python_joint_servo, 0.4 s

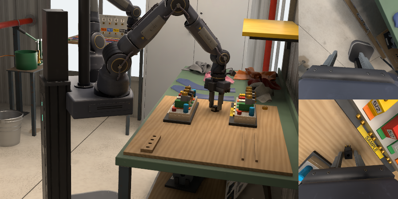R joints 5 38 -13 94 -17 44 -22, 486 -324 35, 0 0 -100, 32 -95 0, 37. L joints 26 2 7 115 -23 58 3, 336 359 168, 0 0 -100, 18 -98 0, 70. Torso joints 540. Base. Camera -491 -1883 562, 37 89 -27, 93 -38 4
right.servo_j([0.095, 0.669, -0.221, 1.642, -0.289, 0.773, -0.385])
right.gripper.move(0.037)
left.servo_j([0.459, 0.039, 0.127, 2.003, -0.401, 1.019, 0.048])
left.gripper.move(0.070)
torso.move(0.540)
base.move(0.000, 0.000, 0.000)

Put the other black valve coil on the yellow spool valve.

right.servo_j([0.095, 0.670, -0.221, 1.638, -0.289, 0.776, -0.385])
right.gripper.move(0.019)
